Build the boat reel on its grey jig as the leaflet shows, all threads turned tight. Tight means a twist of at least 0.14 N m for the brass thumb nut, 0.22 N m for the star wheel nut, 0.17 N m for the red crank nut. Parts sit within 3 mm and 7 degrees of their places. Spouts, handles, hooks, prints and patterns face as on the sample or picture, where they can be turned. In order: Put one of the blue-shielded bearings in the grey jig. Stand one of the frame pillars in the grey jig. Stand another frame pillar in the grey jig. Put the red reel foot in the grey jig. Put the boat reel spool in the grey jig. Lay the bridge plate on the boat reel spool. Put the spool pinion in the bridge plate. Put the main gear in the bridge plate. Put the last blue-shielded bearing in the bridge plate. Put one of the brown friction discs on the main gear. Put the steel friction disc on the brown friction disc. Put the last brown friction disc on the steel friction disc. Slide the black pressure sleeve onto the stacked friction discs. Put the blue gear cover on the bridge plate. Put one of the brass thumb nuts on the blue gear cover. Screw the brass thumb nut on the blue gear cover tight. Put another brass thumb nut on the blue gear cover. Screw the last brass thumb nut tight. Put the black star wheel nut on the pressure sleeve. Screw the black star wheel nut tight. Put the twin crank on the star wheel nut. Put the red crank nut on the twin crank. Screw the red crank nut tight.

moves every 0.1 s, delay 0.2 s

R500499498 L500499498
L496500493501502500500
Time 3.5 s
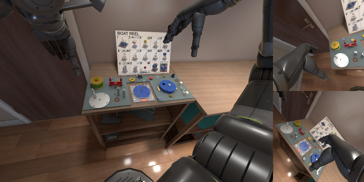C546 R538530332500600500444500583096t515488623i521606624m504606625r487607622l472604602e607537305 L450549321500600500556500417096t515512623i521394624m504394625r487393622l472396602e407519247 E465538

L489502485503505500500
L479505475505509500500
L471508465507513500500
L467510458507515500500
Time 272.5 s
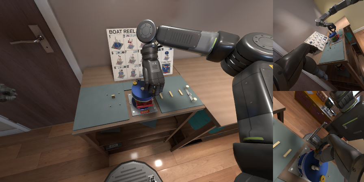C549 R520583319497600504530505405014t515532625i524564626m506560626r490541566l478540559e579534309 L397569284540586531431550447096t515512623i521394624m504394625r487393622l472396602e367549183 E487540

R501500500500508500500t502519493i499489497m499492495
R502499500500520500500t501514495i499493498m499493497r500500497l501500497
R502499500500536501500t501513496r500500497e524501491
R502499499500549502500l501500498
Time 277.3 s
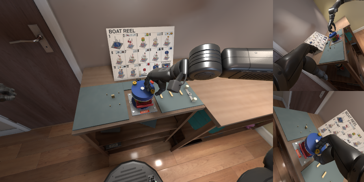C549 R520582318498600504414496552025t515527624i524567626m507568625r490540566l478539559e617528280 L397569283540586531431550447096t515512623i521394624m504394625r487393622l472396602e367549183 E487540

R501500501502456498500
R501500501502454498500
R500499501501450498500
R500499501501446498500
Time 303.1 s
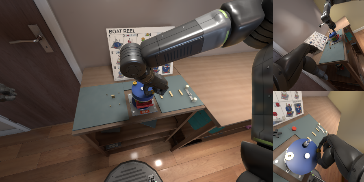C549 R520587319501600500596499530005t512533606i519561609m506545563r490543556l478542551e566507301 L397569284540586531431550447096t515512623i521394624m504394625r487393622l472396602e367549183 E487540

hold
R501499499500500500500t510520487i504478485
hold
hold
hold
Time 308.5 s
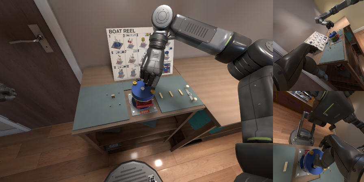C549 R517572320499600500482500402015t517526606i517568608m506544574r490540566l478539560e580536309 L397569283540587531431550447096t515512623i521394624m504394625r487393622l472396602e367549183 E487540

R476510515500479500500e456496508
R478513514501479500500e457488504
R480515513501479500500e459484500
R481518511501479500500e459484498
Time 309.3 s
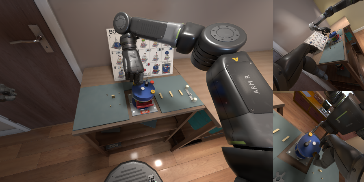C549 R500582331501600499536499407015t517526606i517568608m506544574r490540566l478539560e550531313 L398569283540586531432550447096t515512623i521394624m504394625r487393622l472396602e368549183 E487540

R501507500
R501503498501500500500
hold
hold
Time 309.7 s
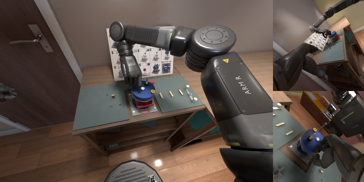C549 R499587332500600499542500409015t517526606i517568608m506544574r490540566l478539560e549533313 L398569283540586531431550447096t515512623i521394624m504394625r487393622l472396602e368549183 E487540

hold
Rt501505500i501495500
hold
Ri501495500
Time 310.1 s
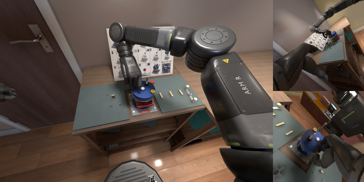C549 R499587331500600500542500409012t517528606i518566608m506544574r490540566l478539560e550532313 L398569283540586531432550447096t515512623i521394624m504394625r487393622l472396602e368549183 E487540

Ri500495500
Rt500501500i499500500
Rt500502500
Rt500502499i501496498
Rt501510495i503486493m500500498r500500498l500500498
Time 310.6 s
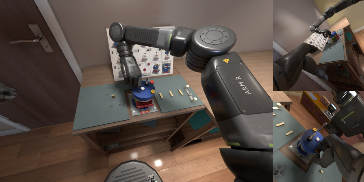C549 R499587331500600500542500409007t517531606i518564608m506544574r490540566l478539560e550532313 L398569283540586531431550447096t515512623i521394624m504394625r487393622l472396602e368549183 E487540

Rt502518490i504479488m500500497r500500497l501500497
Rt502520489i504478486m500500497
Rt502522488i504477486m500500497r500500497l501501497
Ri504477485m500500497r500500497
Rt503522487m500500497l500500498
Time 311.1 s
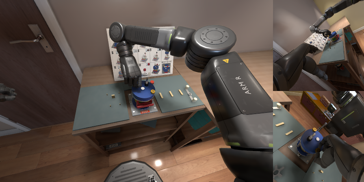C549 R499587331500600500542500409005t518532606i519562608m506544571r491540563l479539557e550532313 L398569283540586531431550447096t515512623i521394624m504394625r487393622l472396602e368549183 E487540

R501500500m500500497r500500497l500500498
hold
Rm500500497r499501497l500501498
hold
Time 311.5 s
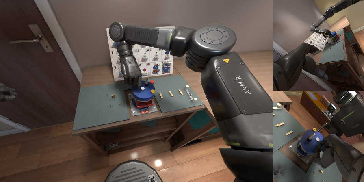C549 R499587331500600500542500409005t517533606i518562609m506544567r491540559l479540554e550532313 L398569283540586531431550447096t515512623i521394624m504394625r487393622l472396602e368549183 E487540

hold
R501500500500505500500i505477484m500501498r500501499l500501498
R501500500500510500500
R501500500500518500500
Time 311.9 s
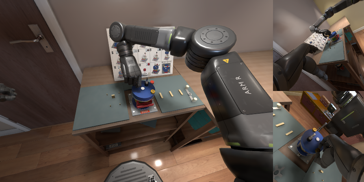C549 R499587332500600500541500409005t517533607i518562609m506544564r490541557l478541552e550532313 L398569283540586531431550447096t515512623i521394624m504394625r487393622l472396602e368549183 E487540

R501500500500522501500r500502499e512500501
R501500500500526501500
R501500500500527500500
R500500501499527500500
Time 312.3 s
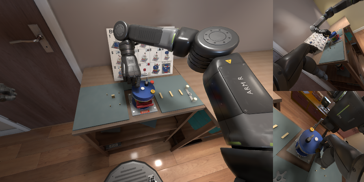C549 R499587332500600500519500402005t514533606i518561609m506545563r490542556l478542551e554533313 L398569283540586531431550447096t515512623i521394624m504394625r487393622l472396602e367549183 E487540

R499500501499526500500e518499498
R499500501500521501500
R499500501501515501500t509521486
R499500501500511501500
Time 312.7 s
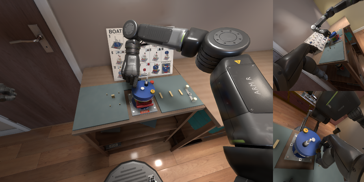C549 R499587332501600499485500401005t512533606i519561609m506545563r490543556l478542550e561533313 L397569284540586531431550447096t515512623i521394624m504394625r487393622l472396602e367549183 E487540

R499500501500510500500
R499500501500510500500
R499500501500509500500t510522486i504478485
R499500501500508501500
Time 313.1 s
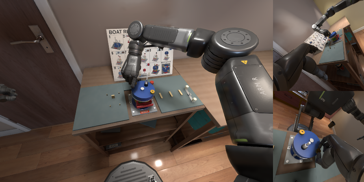C549 R499587332500600500472500404005t512533606i519561609m506545563r490543556l478542550e564533313 L397569284540586531432550447096t515512623i521394624m504394625r487393622l472396602e367549183 E487540

R501499500500497500500
hold
hold
hold
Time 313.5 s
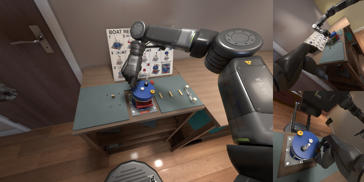C549 R499587332500600500470500405005t513533606i519561609m506545563r490543556l478542550e564533313 L397569284540586531431550447096t515512623i521394624m504394625r487393622l472396602e367549183 E487540

hold
Rt506512494i502488493
Rt501500500i500499500
Rt500499500i500501500
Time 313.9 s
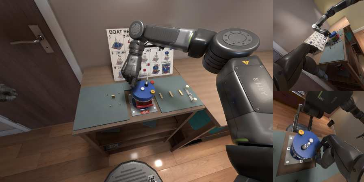C549 R500587332500600500471500404005t513533606i519561609m506545563r490543556l478542550e564533313 L397569284540586531431550447096t515512623i521394624m504394625r487393622l472396602e367549183 E487540

Rt499498500i499502500
R501500499t500497501i500502500
Rt500496501i500503500
Rt501492501i499508499m500499504r500498504l500499503
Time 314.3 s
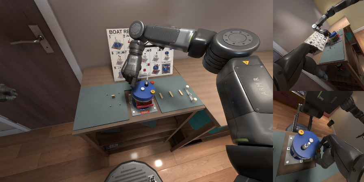C549 R500587332500600500471500404007t513531606i519563609m506545563r490543556l478542550e565533312 L397569284540586531431550447096t515512623i521394624m504394625r487393622l472396602e367549183 E487540

Rt502494501i498506499m500498507
Rt503497499m500498507r500498507l501498506
Rm500500506l500499503
R501495499m500501504r500499504
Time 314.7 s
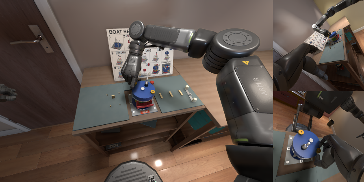C549 R500587332501600500470500404017t515524608i517570608m506543568r490541559l478541553e565533312 L397569284540586531431550447096t515512623i521394624m504394625r487393622l472396602e368549183 E487540

R501487499m500501503r500500502l500500502
R501482499r500500502
R501482499r500500502e498489497
R501487499l500500502e497491498
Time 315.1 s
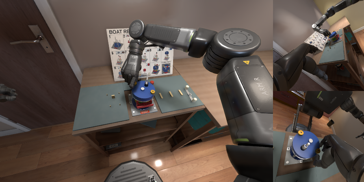C549 R500583332500600500470500404018t516524606i517570608m506544574r490540565l478540557e565532312 L397569284540586531431550447096t515512623i521394624m504394625r487393622l472396602e368549183 E487540

Re498495499
Rl501500501
Rl501499501
hold
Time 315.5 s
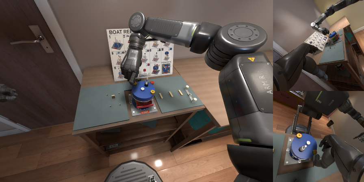C549 R499580332500600500470500404018t516524606i517570608m506544574r490540566l478540559e564530312 L397569284540586531432550447096t515512623i521394624m504394625r487393622l472396602e368549183 E487540

hold
Rt501498504i499503505
Rt502489513i498514514
Rt500475517i498527516
Rt499469511i500529508
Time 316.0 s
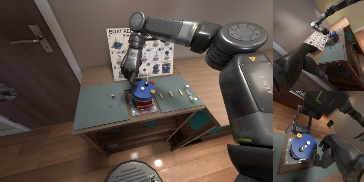C549 R500580332500600500470500404020t517523609i516573612m506544574r490540566l479539560e564530311 L397569283540586531431550447096t515512623i521394624m504394625r487393622l472396602e368549183 E487540

Rt499477504i501518501
Rt499489500i501508499
Rt498495499
hold
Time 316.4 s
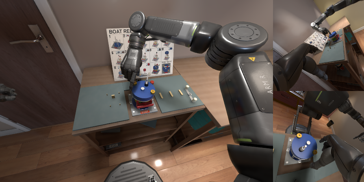C549 R500580332500600500470500404070t516490624i515605624m506544574r490540566l479539560e564530311 L397569283540586531431550447096t515512623i521394624m504394625r487393622l472396602e368549183 E487540

R502498500500501500500t499504501i500497501
R502491504500507500500t500510501i500492502
R503485509500514500500t500511501i500489501
R504487516500519501500t500512500i500488501
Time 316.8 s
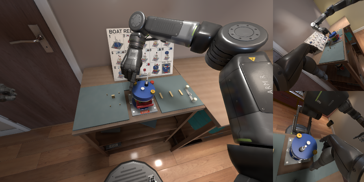C549 R500578333501600499465500406061t515496625i515600625m506544574r490540566l479539560e565529311 L397569283540586531432550447096t515512623i521394624m504394625r487393622l472396602e368549183 E487540

R505496521500521501500t500511500i500489500
R506504524500522500500t500512500i500488500
R505509524501522500500t500513500i500489500e507511503
R505512523501521500500t500511500i500489500
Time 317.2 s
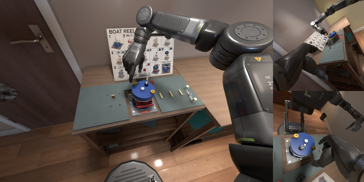C549 R501577340500600499444499417042t515508625i516586626m506544574r490540566l479539560e568530311 L397569283540586531431550447096t515512623i521394624m504394625r487393622l472396602e367549183 E487540

R505514522501521500500t500510500i500488500
R506515522500522500500t500501500i500496500e510514501
R505515521500521501500t500503499i500495499r500500499l500500499e511514500
R505516520500521501500t500499500i499497500r499500500e511513500
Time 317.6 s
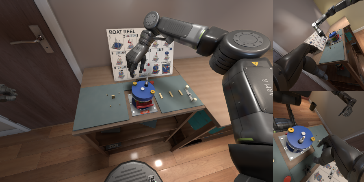C549 R503584350500600499420500440025t515519625i516573626m506544574r490540566l479539560e571535312 L397569284540586531431550447096t515512623i521394624m504394625r487393622l472396602e367549183 E487540

R505516520501521500500t500504500
R505517518501522500500t500504500
R505518518501522500500t500507499i501493499r500500499
R505519517500521500500t500501500i500499500r501500500
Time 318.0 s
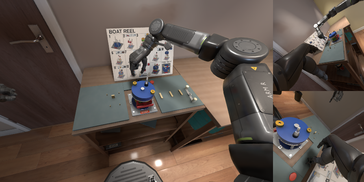C549 R504589357500600500408500462020t515522624i515571626m506544574r490540566l479539559e575539311 L397569283540586531432550447096t515512623i521394624m504394625r487393622l472396602e367549183 E487540

R505520517500521500500t500500501
R505521514501521500500t500499500l500500501e510503497
R505522511501521500500e511503497
R504520506501518501500e510500497
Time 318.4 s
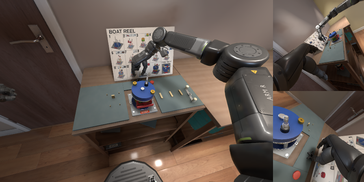C549 R506598363500600499401500489018t515524625i515569626m506544574r491540566l479539559e579542311 L397569283540586531431550447096t515512623i521394624m504394625r487393622l472396602e367549183 E487540

R503518501500514501500e509502497
R502511499
R501505499500503500500
hold
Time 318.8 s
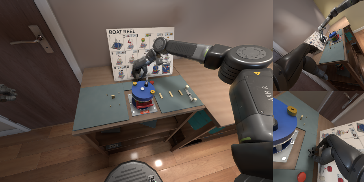C549 R507605365500600500400500509017t515524624i515569626m506544574r491540566l478539560e582543310 L397569284540586531431550447096t515512623i521394624m504394625r487393622l472396602e367549183 E487540

hold
R501499499501500500500
hold
hold
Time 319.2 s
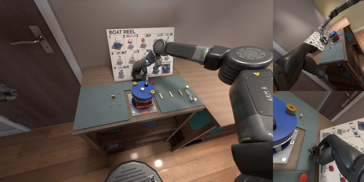C549 R506606365500600500400500509017t515524624i515569626m506544574r491540566l478539560e582543310 L397569284540586531432550447096t515512623i521394624m504394625r487393622l472396602e367549183 E487540

hold
R502504500
R502509500
R502512500
R501510499
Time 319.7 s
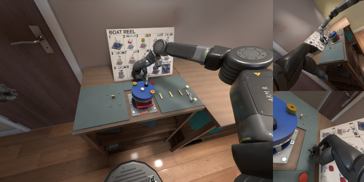C549 R507607365500600500400500509017t515524624i515569626m506544574r491540566l478539560e582544310 L397569284540586531431550447096t515512623i521394624m504394625r487393622l472396602e367549183 E487540

R501506499
hold
hold
hold
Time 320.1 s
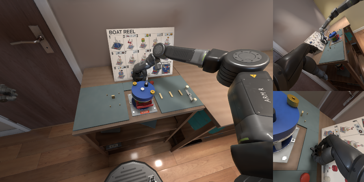C549 R507610365500600500400500509017t515524624i515569626m506544574r491540566l478539560e582545310 L397569284540586531431550447096t515512623i521394624m504394625r487393622l472396602e367549183 E487540

hold
R501500499
Rt500504501i500494500
hold
Rt500504500i501493499
Rt500506500i501493500
Ri501494500
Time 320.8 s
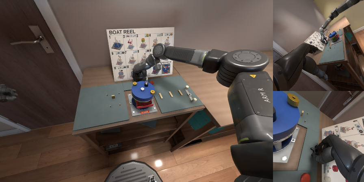C549 R507610365500600500400500509011t515528625i516563625m506544574r491540566l478539560e582545310 L397569284540586531432550447096t515512623i521394624m504394625r487393622l472396602e367549183 E487540

Rt500503500i500499500
Rt500504498i500495498l500500499
Rt501509497i501491497m500500497r500500497l501500497
Ri501490497
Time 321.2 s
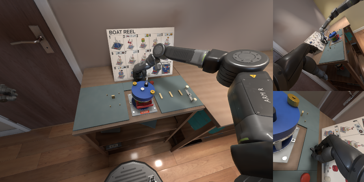C549 R507610365500600500400500509009t515529625i516562626m506544574r491540566l478539560e582545310 L397569284540586531431550447096t515512623i521394624m504394625r487393622l472396602e367549183 E487540

Ri501491497m500500497r500500497l501501497
Rt500505499i501494498m500500497r500500497l501500497
Rt500504499i501495499m500500497l500500498
Rm500500497r499501498l500501499
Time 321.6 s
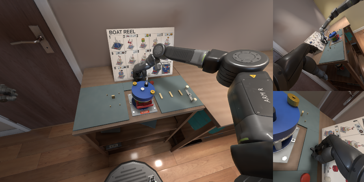C549 R507610365500600500400500509008t515530624i515561625m506544570r491540562l479539556e582545310 L397569284540586531431550447096t515512623i521394624m504394625r487393622l472396602e367549183 E487540

hold
hold
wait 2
R501493499
R501486499500498500500
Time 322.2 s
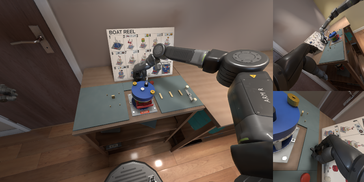C549 R507610365500600500400500509008t515529624i516561626m507544567r490541560l479540555e582545310 L397569284540586531431550447096t515512623i521394624m504394625r487393622l472396602e367549183 E487540

R501476499500488500500
R501470498500476500500
R501467496500467500500
R502467494500464500500e469495508
